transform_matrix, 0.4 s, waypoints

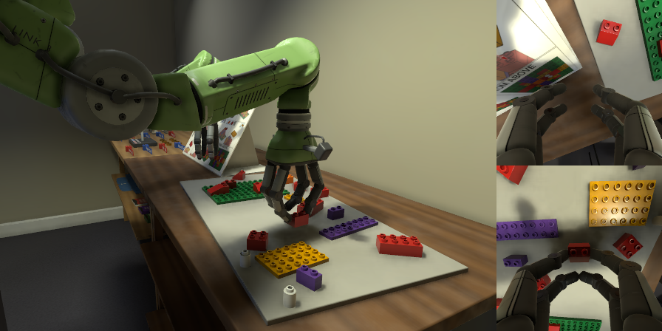R 464 -98 801, 0 0 -100, -99 -15 0, 26, tips 18 -21 146, 18 22 146, -18 7 141, -18 -8 141. L 434 367 825, 0 0 -100, -45 -89 0, 39, tips 18 28 146, 18 -27 147, -18 -27 146, -18 28 147. Base. Camera 174 -596 1018, 37 90 -23, 93 -38 0
right matrix: 0.151 -0.988 0.003 0.464 -0.988 -0.151 -0.003 -0.098 0.004 -0.003 -1.000 0.801; gripper: 0.026; thumb: 0.018 -0.021 0.146; index: 0.018 0.022 0.146; middle: -0.018 0.007 0.141; ring: -0.018 -0.008 0.141
left matrix: 0.894 -0.448 0.000 0.434 -0.448 -0.894 0.002 0.367 -0.001 -0.002 -1.000 0.825; gripper: 0.039; thumb: 0.018 0.028 0.146; index: 0.018 -0.027 0.147; middle: -0.018 -0.027 0.146; ring: -0.018 0.028 0.147
base: 0.000 0.000 0.000

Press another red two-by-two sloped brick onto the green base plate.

right matrix: 0.103 -0.995 -0.002 0.477 -0.995 -0.103 0.002 0.007 -0.002 0.002 -1.000 0.823; gripper: 0.011; thumb: 0.018 0.003 0.135; index: 0.018 -0.012 0.130; middle: -0.018 -0.010 0.131; ring: -0.018 0.008 0.132
left matrix: 0.894 -0.448 0.000 0.434 -0.448 -0.894 0.001 0.368 -0.001 -0.001 -1.000 0.825; ring: -0.018 0.027 0.146
